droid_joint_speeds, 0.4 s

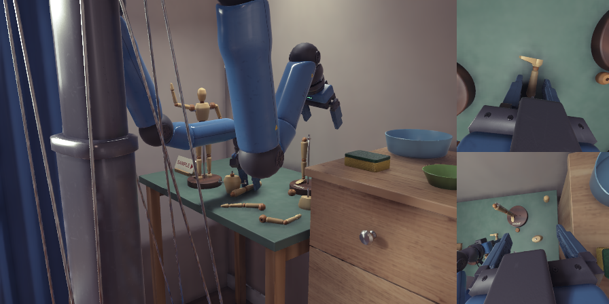R joints -7 6 131 -1 -101 13, 531 -168 284, 60 5 -80, -8 -99 -12, 94. L joints -12 15 76 -3 -77 12, 572 119 21, 25 0 -97, -1 -100 0, 42. Torso joints 705. Base. Camera -583 -714 474, 76 61 -23, 63 -78 -2

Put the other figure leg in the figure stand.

[0.00, 0.00, 0.00, 0.00, 0.00, 0.00, 0.00, 0.01, 0.01, -0.03, 0.00, 0.02, 0.00, 1.00, 0.000, 0.000, 0.000, 0.000]
